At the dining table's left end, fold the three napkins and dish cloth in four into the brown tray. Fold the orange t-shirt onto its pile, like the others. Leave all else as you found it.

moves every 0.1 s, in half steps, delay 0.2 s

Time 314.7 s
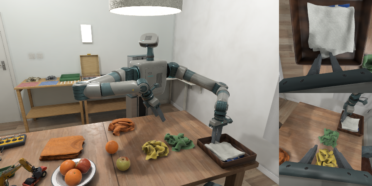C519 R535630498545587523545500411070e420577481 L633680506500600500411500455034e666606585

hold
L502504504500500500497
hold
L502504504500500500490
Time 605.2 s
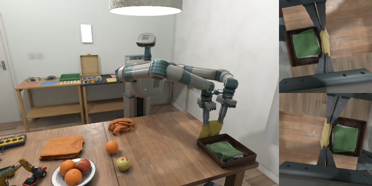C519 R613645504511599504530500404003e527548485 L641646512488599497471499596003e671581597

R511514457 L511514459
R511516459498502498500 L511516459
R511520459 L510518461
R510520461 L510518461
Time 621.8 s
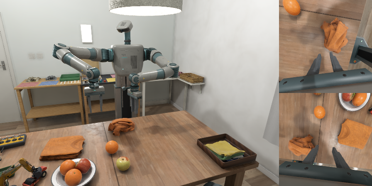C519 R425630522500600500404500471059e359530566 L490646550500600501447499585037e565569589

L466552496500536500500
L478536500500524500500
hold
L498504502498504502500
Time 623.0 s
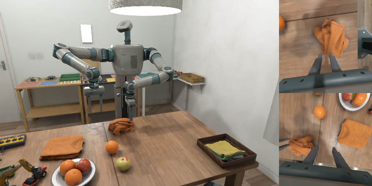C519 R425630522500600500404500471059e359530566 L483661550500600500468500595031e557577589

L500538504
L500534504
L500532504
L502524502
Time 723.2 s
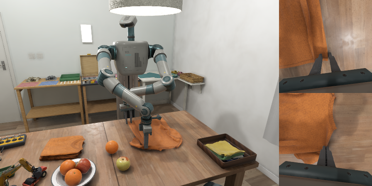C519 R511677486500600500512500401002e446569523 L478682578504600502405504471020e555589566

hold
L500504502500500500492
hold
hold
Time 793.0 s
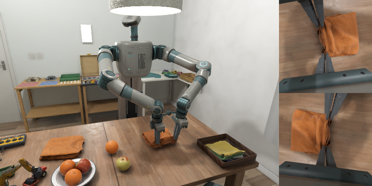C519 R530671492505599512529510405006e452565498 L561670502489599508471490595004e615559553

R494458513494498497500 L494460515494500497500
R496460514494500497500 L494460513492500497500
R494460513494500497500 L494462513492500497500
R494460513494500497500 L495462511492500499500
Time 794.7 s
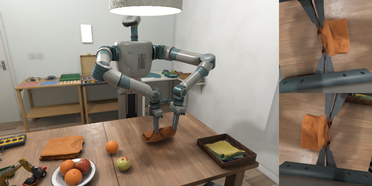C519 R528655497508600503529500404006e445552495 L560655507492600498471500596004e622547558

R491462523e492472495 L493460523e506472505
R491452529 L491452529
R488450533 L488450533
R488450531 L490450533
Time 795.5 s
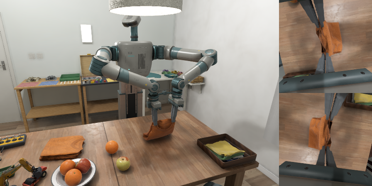C519 R526642504508600502529500404006e442542493 L557642515492600497471500596004e626538561

R488450533e492466499 L488452533e505486509
R488452533e492466499 L490452533e509466511
R488452531e492464499 L490452533
R488450531 L490450533e507464511
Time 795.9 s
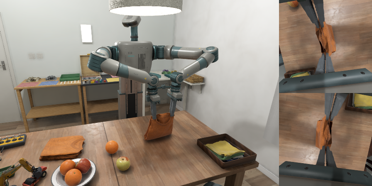C519 R525633510508600502529500404006e441536493 L555633521492600497471500596004e628534563

R488452531 L488452535
R488454535 L488452535
R488450533 L488448533
R488450533e498462504 L488450533
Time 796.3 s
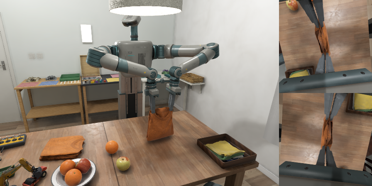C519 R523626515508600502529500404006e439531493 L554626526492600497471500596004e630527566

R488452535 L488454533500500500500
R488450535 L488452533
R488452535 L488452535
R488452533 L488452535
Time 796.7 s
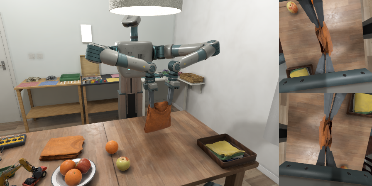C519 R521617521508600502529500404006e438524494 L552617531492600497471500596004e631523568

R489458529 L488458531e501470508
R492472519
L495488509
hold
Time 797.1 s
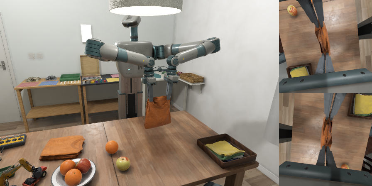C519 R520609526508600502529500404006e438519495 L551609536492600497471501596004e631517570

hold
hold
hold
hold
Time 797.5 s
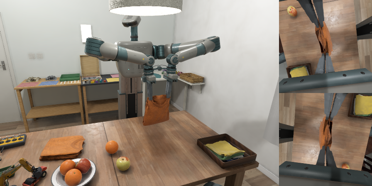C519 R520609526508600503529500404006e438519495 L551609537492600497471500596004e631517570

hold
hold
hold
hold
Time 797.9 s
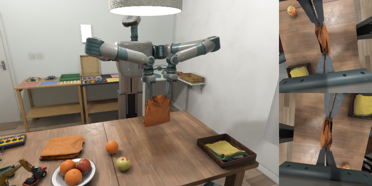C519 R520609527508600503529500404006e438519495 L551609537492600497471500596004e631517570

hold
hold
hold
hold
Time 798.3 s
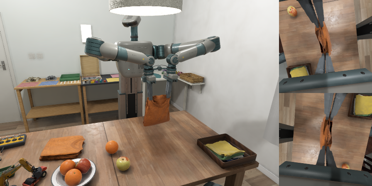C519 R520609526508600503529500404006e438519495 L551609537492600497471500596004e631517570

hold
hold
hold
hold
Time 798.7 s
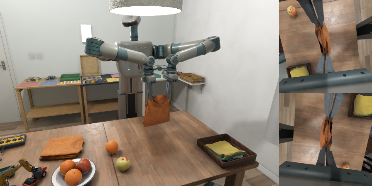C519 R520609526508600503529500404006e438519495 L551609537492600497471500596004e631517570

hold
hold
hold
hold
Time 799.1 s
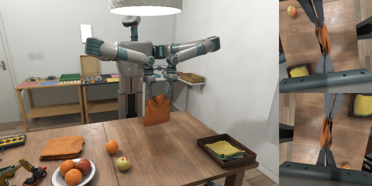C519 R520609526508600503529500404006e438519495 L551609537492600497471500596004e631517570

hold
hold
hold
R493496505498510498500 L497494492500510500500
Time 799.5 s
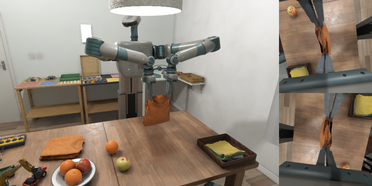C519 R520609526508600503529500404006e438519495 L551609537492600497471500596004e631517570

R487492507498520498500 L494490483500520500500
R483490510500526498500 L491488477500526500500
R481490510500528500500 L489488475498528500500
R483490508500528500500 L489490475498528500500
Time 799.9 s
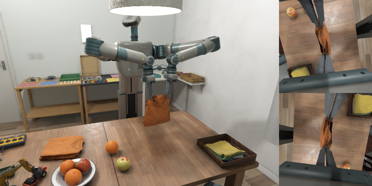C519 R519608527509600501522499402006e436518495 L550608535491600498478500598004e630517569

R483490508500528500500 L489490475498528500500
R485492508500528500500 L489492475500528500500
R485492508500528500500 L487490474500528500500
R487492509500528500500 L485490474500530500500
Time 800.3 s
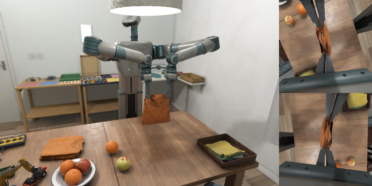C519 R516607528509600500505500400006e435517495 L549606530491600499495500600004e628517566

R487492509500528500500 L485490474500530500500
R487492507500530500500 L485492474498528500500e476494477
R489492507500530500500 L483492474498528500500e475498475
R489492505500530500500 L483492472498530500500e475498475
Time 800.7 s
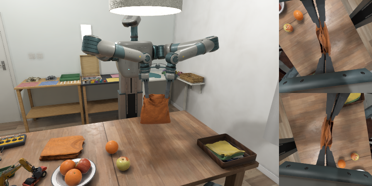C519 R514606529509600498488500401006e434516495 L546605525491600501513500599004e625517563

R489492505500532500500 L481492472500532500500e473502473
R489492505500532500500 L479492469500532500500e471506471
R491492505500534500500 L477492469500534500500
R491492505500534500500e498488502 L473492469498534500500
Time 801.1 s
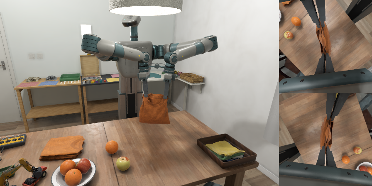C519 R512604530509600497469500405005e433514496 L543604520491600503530500595004e620516558

R491492505500534500500 L473492469498534500500
R491492505500532500500 L473492469500532500500
R492492503500532500500 L471492469500532500500
R494494503500534498500 L471492469500534500500
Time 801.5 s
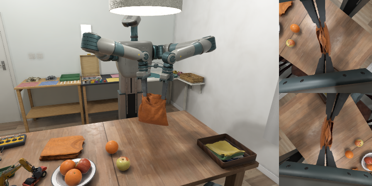C519 R511603531508600495451500413005e434512496 L539603514492600504549500587004e615517553

R496494504500534498500 L471494473498534500500
R496496504500534500500 L473496475498534500500
R498496502500532500500 L472496479498532500500
R498498502500532500500 L474496481500532500500e464500476
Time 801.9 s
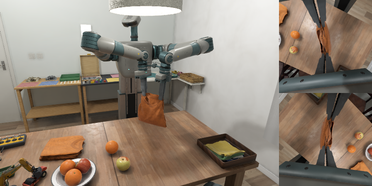C519 R510602531507600494434500425005e434511496 L534602509493600506566500575004e609518548

R500498502500532500500 L474498483500532500500e464504476
R500498502500530500500 L476498481500530500500
R502498502500530500500 L476498483498530500500
R504498502500530500500 L478498483498530500500
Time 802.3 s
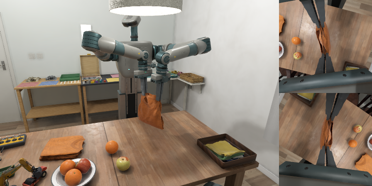C519 R510602531506600492419500441005e435511496 L529602504495600507581500559004e603519545

R506498505500530500500e512496501 L477498485500530500500
R508498505500530500500 L477498487500530500500
R510498503500530498500 L475498487500530500500
R510498503500532498500 L477498489498532500500
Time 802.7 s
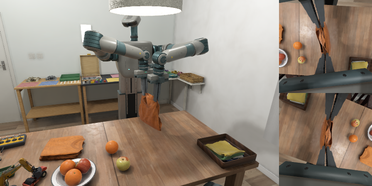C519 R510602531504600492411500454005e438510497 L526602502496600508589500546004e598520541

R510498503500532500500 L477498489498532500500
R512498503500530500500 L477498491500530500500e470502484
R512498503500528500500 L479498494500528500500
R510498503500520500500 L486498496500520500500
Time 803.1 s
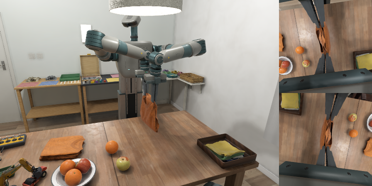C519 R512602531503600491403500474005e441509497 L521602499498600508597500526004e593521539

hold
L498498502
hold
hold
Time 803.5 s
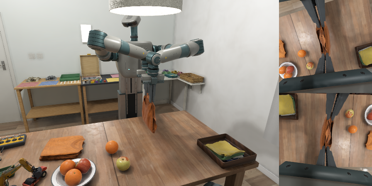C519 R514602531502600491402500483005e442509497 L519602498498600508599500517004e591521538

hold
hold
hold
hold
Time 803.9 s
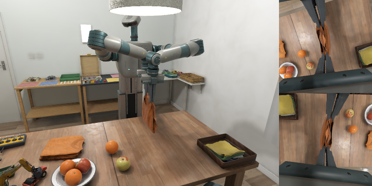C519 R514602531502600491401500483005e442509497 L519602498498600508599500517004e591521538

hold
hold
hold
hold
hold
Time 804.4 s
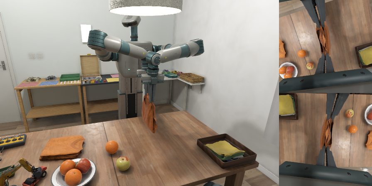C519 R514602531502600491402500483005e442509497 L519602498498600508599500517004e591521538

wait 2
B500498500
B499493500
B497486500
B496478500
B495470500
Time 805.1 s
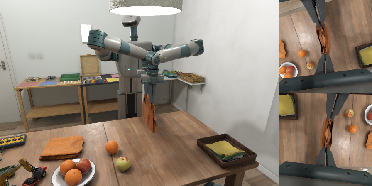C519 R512602531501600491402500483005e439509497 L517602498498600508598501517004e588521538

B493464501
B492458501
B491452500
B491446500
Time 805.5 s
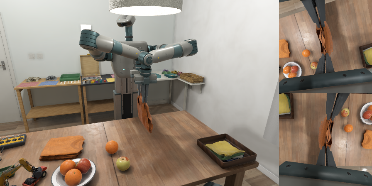C519 R498602529502600491402500483005e424509495 L503602497498600508598500517004e572521536

B490442501
B489439501
B488436501
B487433501
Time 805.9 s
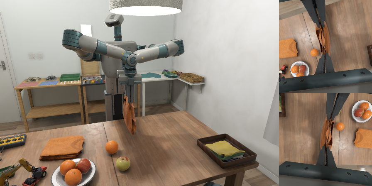C519 R474602526502600491402500482005e399509492 L479602494498600508598500518004e547521533

B487431500
R498498502 B487431500
B488431501
B488432501
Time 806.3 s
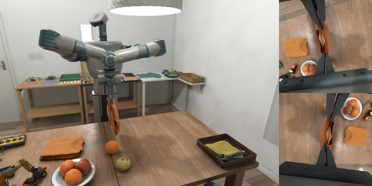C519 R443602523502600491402500482005e368509489 L449602491498600508598500518004e517521530

B488434501
B488437501
B489440500
B490444500
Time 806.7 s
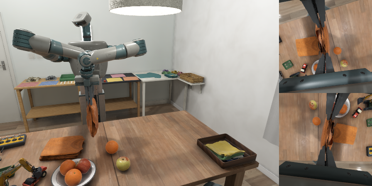C519 R413602519502600491402500482005e339509485 L419602487498600509598500518004e488521527

B491449501
B492454501
B493461500
B494467500
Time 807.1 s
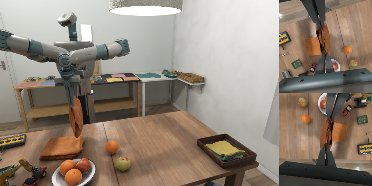C519 R389602516502600491402501482005e316509482 L395602484499600508598500518004e464521524

B495474500
B496481500
B498489500
hold
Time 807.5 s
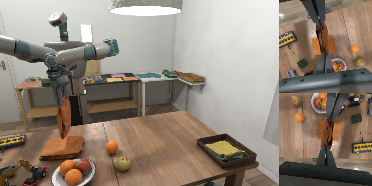C519 R375602515502600491402501482005e304509480 L381602482499600508598500518004e452521523

hold
hold
hold
hold
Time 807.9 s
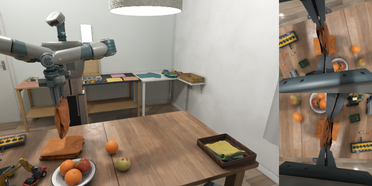C519 R374602515502600491402500482005e303509480 L380602482498600508598500518004e452521522

hold
hold
hold
hold
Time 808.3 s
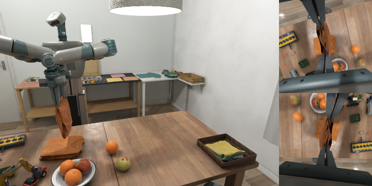C519 R374602515502600491402500482005e303509480 L380602482498600508598500518004e451521522

hold
hold
hold
hold
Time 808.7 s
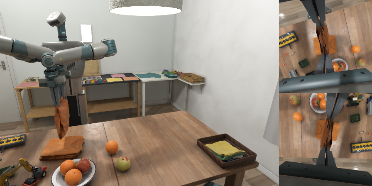C519 R374602515502600491402500482005e303509480 L380602482498600508598500518004e451521522

hold
hold
hold
hold
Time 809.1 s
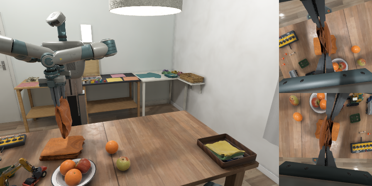C519 R374602515502600491402500482005e303509480 L380602482498600508598500518004e451521522

hold
hold
hold
hold
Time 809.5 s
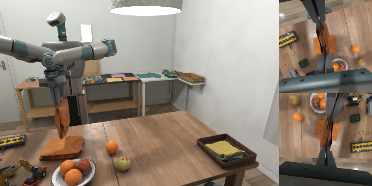C519 R374602515502600491402500482005e303509480 L380602482498600508598500518004e451521522

hold
hold
hold
hold
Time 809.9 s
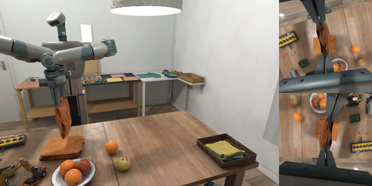C519 R374602515502600491402500482005e303509480 L380602482498600508598500518004e451521522

hold
hold
hold
hold
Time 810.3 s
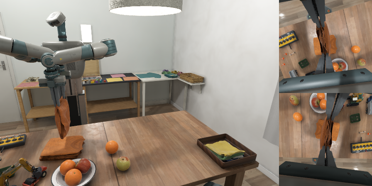C519 R374602515502600491402500482005e303509480 L380602482498600508598500518004e451521522

hold
hold
hold
hold
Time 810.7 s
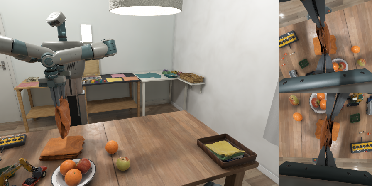C519 R374602515502600491402500482005e303509480 L380602482498600508598500518004e451521522

hold
hold
hold
R477502487 L477502487
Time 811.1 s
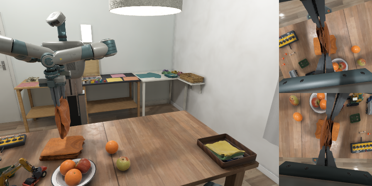C519 R374602515502600491402500482005e303509480 L380602482498600508598500518004e451521522

R455504473 L455504473
R438506461 L436508461
R434508458500502500500 L432510458
R438512463 L438512463e428514474
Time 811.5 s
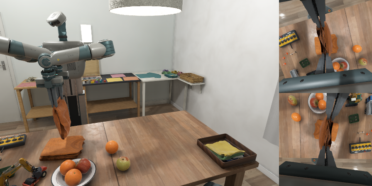C519 R367603510502600491402501482005e295510480 L372603477498600509598500518004e445523519

R443514467 L446512466
R451514472 L451514470
R457514475 L455516473498502500500
R460518477 L460518477
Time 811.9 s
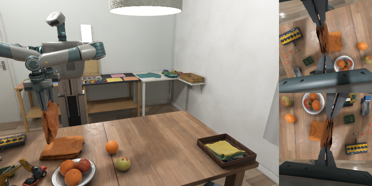C519 R358606504502600491402501482005e282513479 L363605472499600509598500518004e433525515

R464520480e457514503 L466518482
R472520485500502500500 L471520487
R479518492 L479520492
R484520496 L482522496
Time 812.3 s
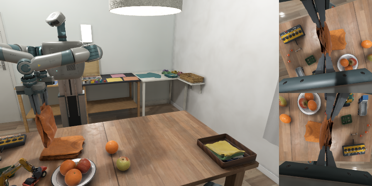C519 R351609500502600491402501482005e273516480 L357609468499600509598499518004e424529513

R488524499 L488524497
R490528499 L490528499
R490530499 L490530499
R490534499 L492534501e482524496
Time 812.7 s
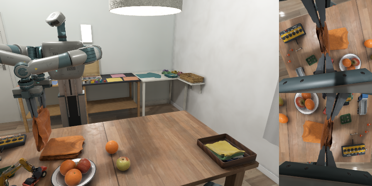C519 R348614499502600492401500483005e271519480 L354614466499600508598500518004e421532513

R492536501 L494534501e482522496
R496538502 L496536502e486524496
R498536504 L498536504e488524497
R500526504 L500526504
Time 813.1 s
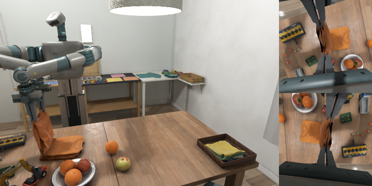C519 R346620498502600491401500483005e270524479 L352620466499600508598499518004e419536512

hold
hold
hold
hold
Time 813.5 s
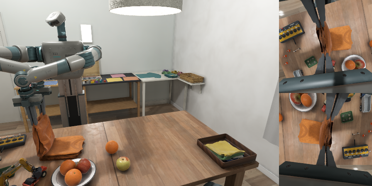C519 R346624499502600491401500483005e270526479 L352624466499600508598500518004e418537512

hold
R504498502 L504498504
R506496505 L504496504
L504496504
hold
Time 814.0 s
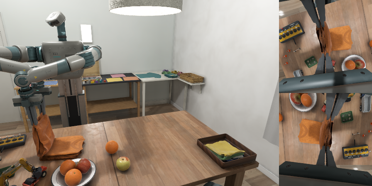C519 R346624499502600491401500483005e271526479 L352624466499600508598500518004e419537512

R502498502
hold
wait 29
R506510505500500504500 L508510503500502504500
R511520505499500506500 L514520504499502506500
